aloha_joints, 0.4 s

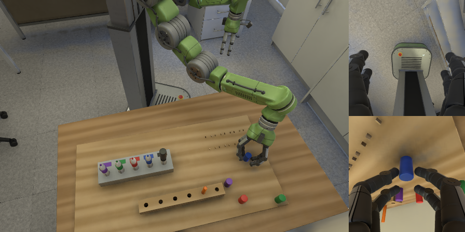R joints 24 34 14 57 108 122 122, 551 -543 49, -12 -48 -87, 97 -25 0, 25, tips 18 -20 146, 18 21 146, -18 21 146, -18 -21 146. L joints -24 -40 89 67 115 154 -131, 384 60 79, 0 0 -100, 0 -100 0, 126, tips 18 74 147, 18 -74 147, -18 -74 147, -18 74 147. Torso joints 662. Base. Camera 354 -933 831, -13 53 -84, 96 26 2
[-0.426, -0.707, 1.547, 1.167, 2.006, 2.684, -2.280, 1.00, 0.018, 0.074, 0.147, 0.018, -0.074, 0.147, -0.018, -0.074, 0.147, -0.018, 0.074, 0.147, 0.421, 0.596, 0.241, 1.002, 1.891, 2.130, 2.130, 0.20, 0.018, -0.020, 0.146, 0.018, 0.021, 0.146, -0.018, 0.021, 0.146, -0.018, -0.021, 0.146, 0.662, 0.000, 0.000, 0.000]

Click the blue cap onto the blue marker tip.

[-0.426, -0.707, 1.546, 1.168, 2.006, 2.684, -2.279, 1.00, 0.018, 0.074, 0.147, 0.018, -0.074, 0.147, -0.018, -0.074, 0.147, -0.018, 0.074, 0.147, 0.426, 0.575, 0.289, 0.999, 1.874, 2.157, 2.099, 0.05, 0.018, -0.019, 0.146, 0.018, 0.020, 0.146, -0.018, 0.015, 0.146, -0.018, -0.015, 0.147, 0.662, 0.000, 0.000, 0.000]
